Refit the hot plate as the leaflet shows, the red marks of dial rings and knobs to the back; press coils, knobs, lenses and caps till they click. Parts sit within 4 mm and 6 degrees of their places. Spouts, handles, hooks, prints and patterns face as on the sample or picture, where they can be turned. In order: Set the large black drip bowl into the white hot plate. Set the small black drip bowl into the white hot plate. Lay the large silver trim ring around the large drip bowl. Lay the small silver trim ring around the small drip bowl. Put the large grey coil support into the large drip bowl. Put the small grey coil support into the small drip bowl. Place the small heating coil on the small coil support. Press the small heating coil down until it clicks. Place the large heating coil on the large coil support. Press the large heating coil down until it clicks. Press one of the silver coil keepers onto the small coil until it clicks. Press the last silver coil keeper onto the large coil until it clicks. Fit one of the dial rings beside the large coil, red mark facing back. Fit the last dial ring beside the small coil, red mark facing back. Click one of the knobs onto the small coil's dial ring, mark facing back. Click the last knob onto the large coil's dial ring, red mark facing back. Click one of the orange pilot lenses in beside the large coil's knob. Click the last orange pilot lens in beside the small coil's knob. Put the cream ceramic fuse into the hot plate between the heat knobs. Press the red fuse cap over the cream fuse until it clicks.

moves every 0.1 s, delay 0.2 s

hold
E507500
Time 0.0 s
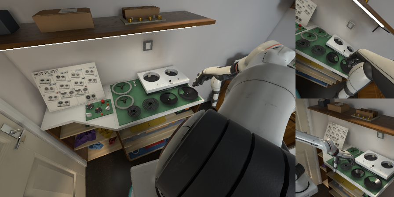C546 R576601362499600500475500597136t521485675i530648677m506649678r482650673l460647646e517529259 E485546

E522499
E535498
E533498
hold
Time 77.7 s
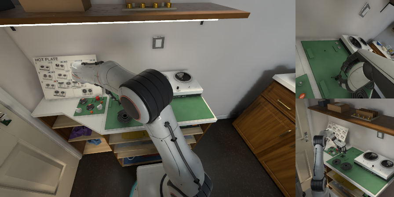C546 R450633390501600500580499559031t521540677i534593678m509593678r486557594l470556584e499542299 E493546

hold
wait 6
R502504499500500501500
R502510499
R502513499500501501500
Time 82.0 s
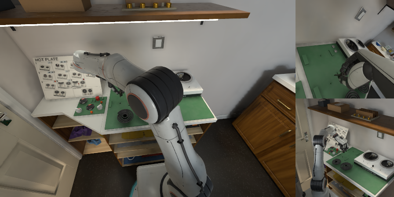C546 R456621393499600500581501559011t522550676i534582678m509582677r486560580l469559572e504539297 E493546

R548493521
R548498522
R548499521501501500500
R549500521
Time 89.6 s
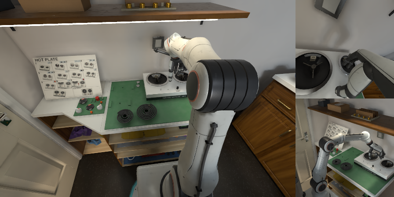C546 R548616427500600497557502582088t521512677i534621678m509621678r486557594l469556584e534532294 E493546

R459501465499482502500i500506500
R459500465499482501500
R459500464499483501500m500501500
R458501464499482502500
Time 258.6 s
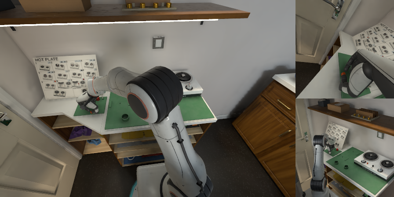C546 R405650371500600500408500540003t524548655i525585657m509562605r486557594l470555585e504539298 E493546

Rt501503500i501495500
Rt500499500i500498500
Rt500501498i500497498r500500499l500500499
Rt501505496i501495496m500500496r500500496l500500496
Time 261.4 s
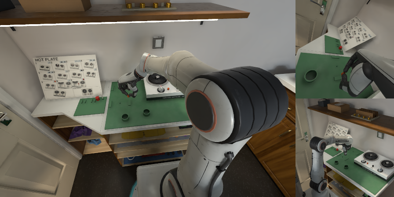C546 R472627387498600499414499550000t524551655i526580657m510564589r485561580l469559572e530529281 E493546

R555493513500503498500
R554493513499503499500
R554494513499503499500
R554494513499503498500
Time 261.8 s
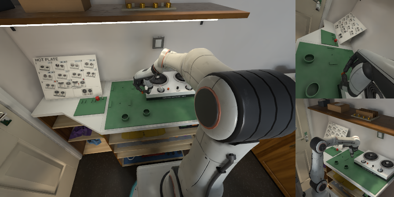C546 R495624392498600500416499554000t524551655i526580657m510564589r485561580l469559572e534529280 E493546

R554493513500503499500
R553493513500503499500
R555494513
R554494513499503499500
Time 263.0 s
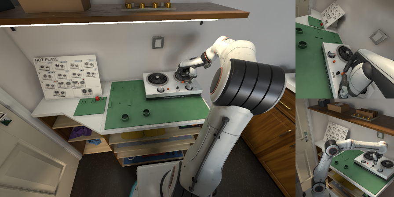C546 R564615409498600500424499565000t524551655i526580657m510564589r485561580l469559572e549535298 E493546

R547505511500503499500
R540515509
R527526506500501499500
R514531503
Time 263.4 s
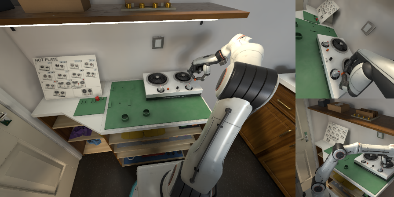C546 R583615414498600499426499568000t524551655i526580657m510564589r485561580l469559572e559542307 E493546

R505527500
R500517499
R499507499
Rt501506498i501495498
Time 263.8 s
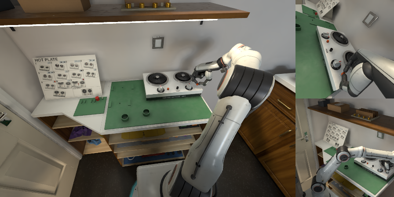C546 R591627416499600499427500568000t524551655i526580657m510564589r485561580l469559572e564546312 E493546

R499499499t501504498i500497498
Rm500500501r500500501l501499501
Rm500500502r500499502
Rl501499502
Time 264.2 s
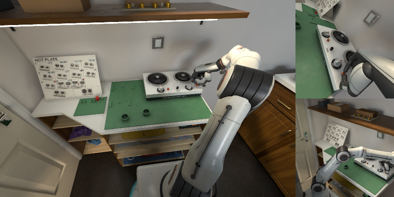C546 R591629416499600499427500568000t524551655i526580657m510564589r485561580l469559572e564546312 E493546

R498499498
hold
Rm500500501
hold
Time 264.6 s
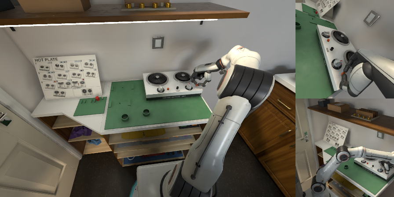C546 R591629416499600499427500568000t524551655i526580657m510563591r486560582l469558574e564546312 E493546

hold
hold
R499499499
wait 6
R500502499501501500500
R500506499502501499500
R499508499
R499506499
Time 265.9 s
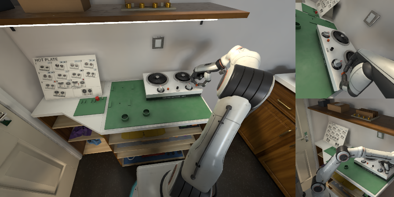C546 R591629416499600500427500569000t524551655i526580657m510563592r485560582l469558574e564546311 E493546

R499503499
R500500499
hold
hold
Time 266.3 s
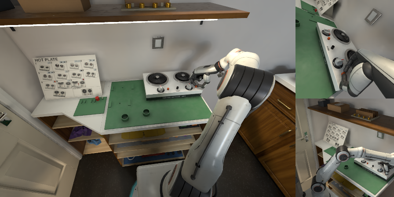C546 R591632416500600501428499569000t524551655i526580657m510563592r485560582l469558574e564546311 E493546

Rt501504498i501495498m500499501r500500501l501500501
R499502499t501507497i501492497
R499505499t502510496i502491496m500500499r500500499l500500499
R499507499t502511495i502490495m500501498r500501498l500501498
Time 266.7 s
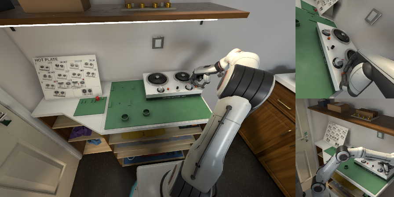C546 R591632416500600501428499569000t524551655i526580657m510563592r486560582l469558575e564546311 E493546

R500510498t502513494i502488493m500501497r500501497
R500512498t502515493i503486492
R500514498t502517493i503484492
Rt502519492i503482491l500500499
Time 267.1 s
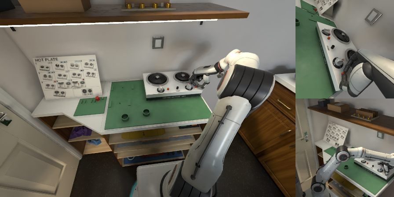C546 R591633416500600502428499569000t524551654i526580656m510564591r486561581l469559573e564546312 E493546

R500514498t503521490i504480489
hold
hold
R500502499t503520491i504481490
R500504499t503519492i504482491
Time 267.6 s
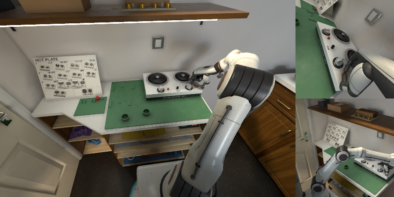C546 R591633417500600502428499569000t524551654i526580656m510564589r486561580l468559572e564546312 E493546

R500502498
R500498498t503518491i504483491
hold
Rt502517491
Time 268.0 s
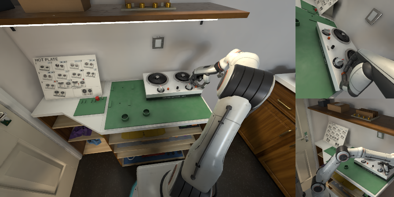C546 R591633416500600501428499569000t524552655i526580657m510564589r486561580l468559572e564546311 E493546

R498499497i493486491
hold
hold
R501497500t507516491
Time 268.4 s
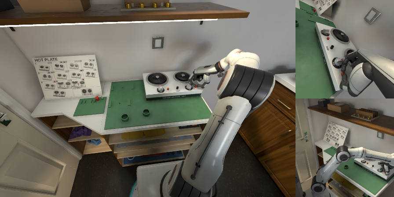C546 R591633416499600501428499570000t522552655i533579657m510564589r486561580l468559572e564546311 E493546

R501496500
R501495500500500500500
hold
hold
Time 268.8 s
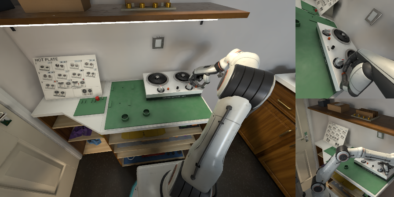C546 R591633416500600501427499569000t523552655i529580658m510564589r486561580l468559572e564546311 E493546

R499499499
hold
hold
Rt505517491i500483489
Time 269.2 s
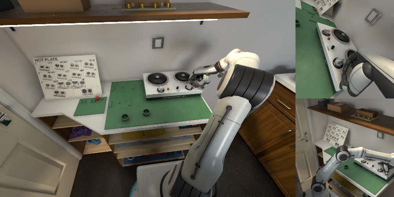C546 R591633416500600501428499569000t524552655i529580658m510564589r486561580l468559572e564546311 E493546

R500498498t504515492i500485491
R501497499t502506497i501494497
R501496500t499500500i503500500
R501495499t499499500i502501500
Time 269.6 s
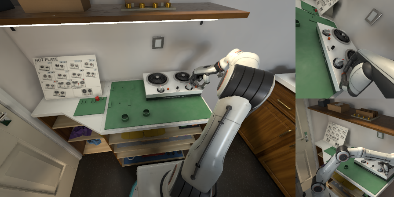C546 R591633416500600501428499569000t525551655i526580658m510564589r486561580l468559572e564546311 E493546

Rt499498500i501502500
Rt500497500i501503500
R499500499t500495499i498506499m500499507r500499502l501498505
Rt500497499m499498510r500497509l501498504
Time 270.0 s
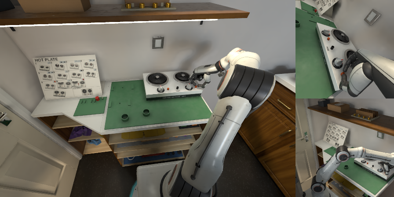C546 R591631416500600501428499569001t524550655i529581658m510564589r486561580l468559572e564546311 E493546

Rm499498511r500498506l501498508
Ri498500500m499500508l501499505
Rm500500505r500500503l500500504
Rt500501500m500501503l501500502
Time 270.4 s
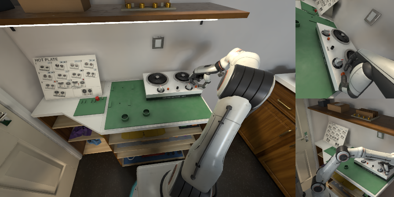C546 R591632416500600501428499569006t524547654i527587657m509561601r486558587l469556579e564546311 E493546

R499498499m500500502r500500503l501500502
R499492499r500500503l501500502
R499484499r500500503l500500502
R496474498r500500503l500499502
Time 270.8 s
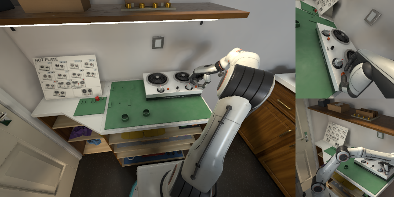C546 R591631416500600501428499569005t524547654i525586657m509562605r486558590l470556582e564546311 E493546

R490467498t500501500i500499499r500499502
R475470497500501500500
R460481495
R449493495500501500500i500499500l501500500
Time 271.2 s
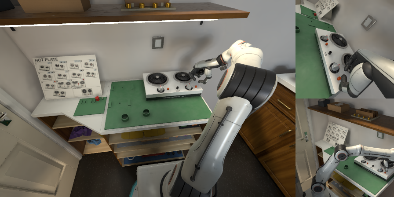C546 R589622416500600501428499569005t524547654i525586657m509561605r486558593l469555585e562544309 E493546

R446500495501502501500
R446504494501502501500
R446505494
R446505494501501501500
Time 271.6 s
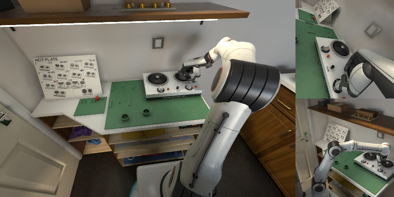C546 R566618414499600501430499571004t524548654i525586657m509561605r486557594l470555585e552537302 E493546

R445505494501502501500
R446504494501502501500
R446505495
R446505495501501501500
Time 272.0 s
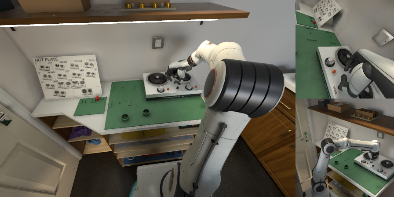C546 R543621412499600502431498573004t524548654i525586657m509561605r486557594l470555585e544533295 E493546

R447505495501502501500
R446504494
R447504495501501502500
R447504495501501502500
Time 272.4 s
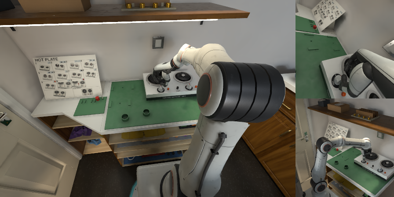C546 R519623411499600502433498574004t524548654i525586657m509561605r486557594l470555585e538531290 E493546

R447505495501502501500
R447505494501502501500
R447505495
R446505495501501501500
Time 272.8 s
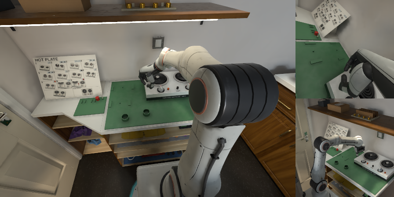C546 R496626409499600502435497576004t524548654i525586657m509561605r486557594l470555585e533530288 E493546

R446505495501502502500
R447504495
R446504495502501501500
R447505496502501501500
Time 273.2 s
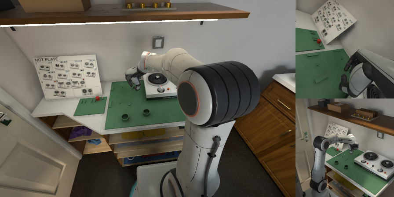C546 R475628407498600503437497577004t524548654i525586657m509561605r486557594l470555585e529531289 E493546

R447505495501501502500
R446505495501502502500
R446504495
R447504495501501501500
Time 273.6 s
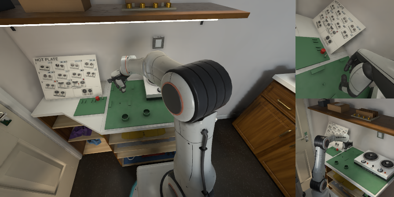C546 R448631405497600504438495579004t524548654i525586657m509561605r486557594l470555585e522533293 E493546

R449505496501502501500
R454509496
R465514497
R480515498
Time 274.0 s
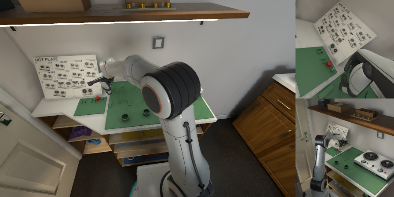C546 R425634403497600504440495580004t524548654i525586657m509561605r486557594l470555585e512537298 E493546

R493514499
R500508500
hold
R502499500
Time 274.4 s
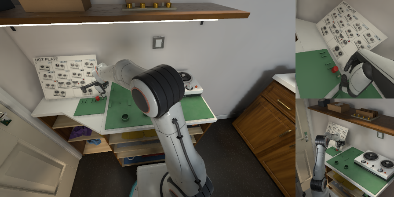C546 R417640402497600505440494580004t524548654i525586657m509561605r486557594l470555585e506540302 E493546

R502499500
hold
hold
hold
R502499500
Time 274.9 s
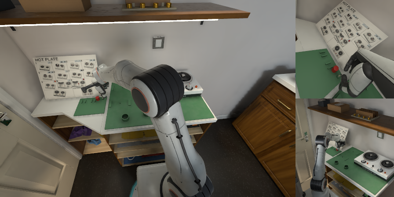C546 R417641403497600505441494580004t524548654i525586657m509561605r486557594l470555585e506541302 E493546

R503499500
hold
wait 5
R499504499500501501500
R497509498
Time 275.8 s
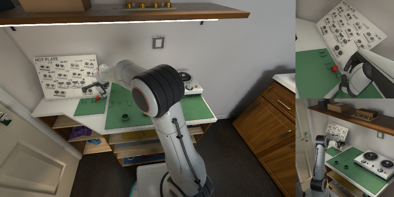C546 R418641403497600505441494580004t524548654i525586657m509561605r486557594l470555585e506541302 E493546

R497512498
R499512499
R500511499
R501509499
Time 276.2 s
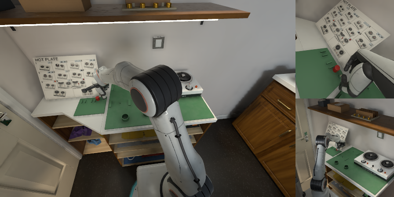C546 R417644403496600505441494581004t524548654i525586657m509561605r486557594l470555585e505542303 E493546

R501504499
hold
hold
Rt500502500i500497500
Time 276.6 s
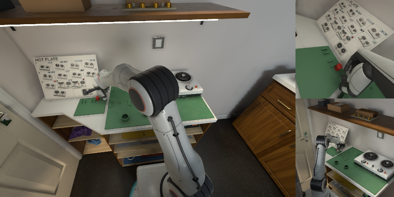C546 R416649403496600505441494581004t524548654i525586657m509561605r486557594l470555585e504543304 E493546

Rt500504500i500495500
Rt500504500i500495500
Rt500504500i501495500
Rt500503500i501495500
Rt500503500i501494500
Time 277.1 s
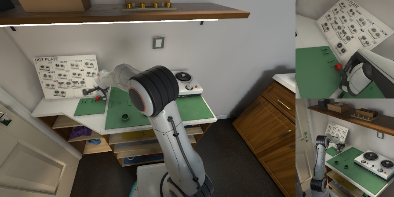C546 R416649403496600505441493581000t524552654i526581657m509561605r486557594l470555585e504543304 E493546

Rt500499500i500499499
Rt500501499i500498498m500500499r500500499l500500499
Rt500503498i500497497m500500496r500500496l500500496
Rm500500495l501500496
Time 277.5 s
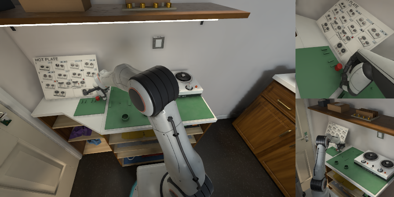C546 R416648403496600505441493581000t524553655i526578657m509561605r486557594l470555585e504543304 E493546

Rm500500495r500500496l501501496
Rm500500495r500500496l501501496
Rt501503499m500500496r500500496
R501498499m500500496r500501496l500501497
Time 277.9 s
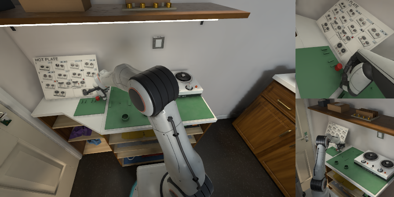C546 R416648403496600505441493581000t524553654i526577656m509562600r486557589l470556580e504543304 E493546

R501496499m500500496r500501496l500501497
R501494499
Rm500501497r499502498l500501498
hold
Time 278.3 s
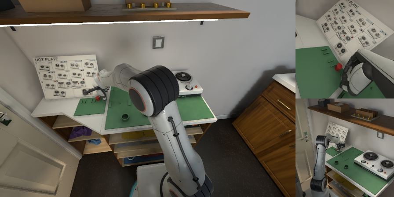C546 R416648403496600505441493581000t524554654i526577656m509562595r486558584l470557576e504542304 E493546

hold
R501491500
R502482500
R506472500
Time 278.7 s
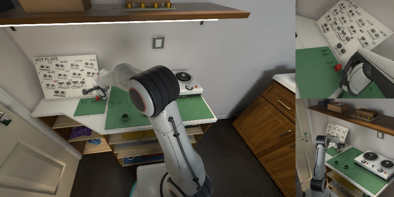C546 R416647403496600505441493581000t524554654i526577656m509563592r486559582l469558574e504542304 E493546

R514470499500499500500
R529474501500498500500
R544482503500497500500
R551488503500496500500
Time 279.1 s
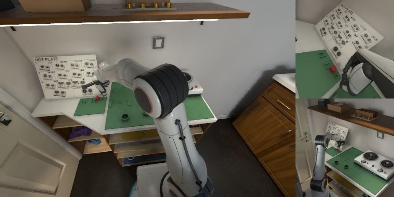C546 R419637403496600506441493580000t524554654i526577656m509563592r486559582l469558574e507539301 E493546

R553490503499496500500
R553492503499496500500
R553492503499496500500
R553492503499496500500
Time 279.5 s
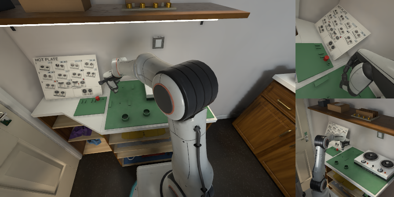C546 R441631404495600506436492577000t524554654i526577656m509563592r486559582l469558574e518534295 E493546

R553491504499497499500
R554492504499497499500
R554492503500496499500
R554492503500496499500
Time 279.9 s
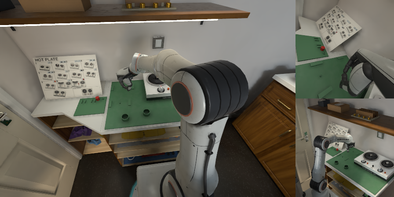C546 R464627406494600505432492573000t524554654i526577656m509563592r486559582l469558574e526531291 E493546

R553491503499496499500
R553492503499496499500
R553492503499497499500
R553492503499497499500
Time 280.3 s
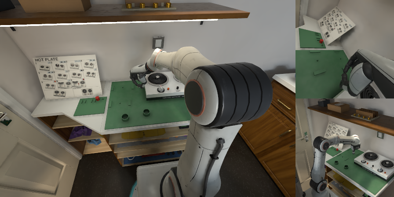C546 R483624407494600506428492569000t524554654i526577656m509563592r486559582l469558574e531530288 E493546

R553492504499496499500
R553493504499496499500
R552493503499497500500
R552492503499497500500t500504498i500498500r500501499
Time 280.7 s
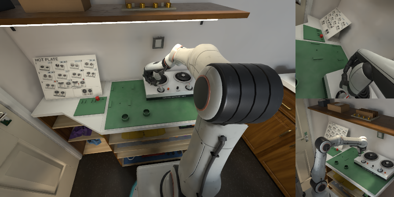C546 R508620409493600505424491564000t524554654i526577656m509563592r486559582l469558574e536530288 E493546

R553492503499496499500
R553493503498496499500
R553493503498496499500
R552496503499497499500
